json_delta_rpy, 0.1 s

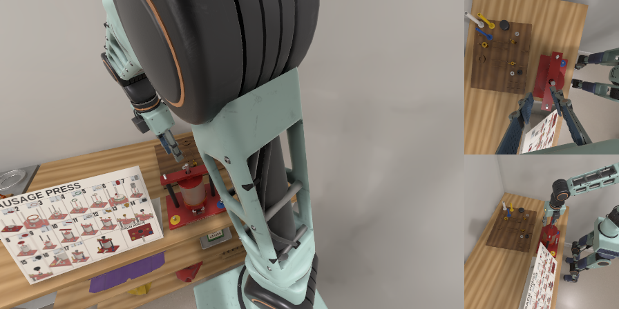R 460 138 308, 6 -12 -99, -90 -44 0, 44. Base. Camera -4 106 710, 67 -25 -70, -36 -93 0

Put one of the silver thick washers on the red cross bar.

{"arm": {"position": {"x": 12.3, "y": 5.5, "z": -0.7}, "rotation": {"roll": 0.2, "pitch": 0.0, "yaw": 4.1}}}
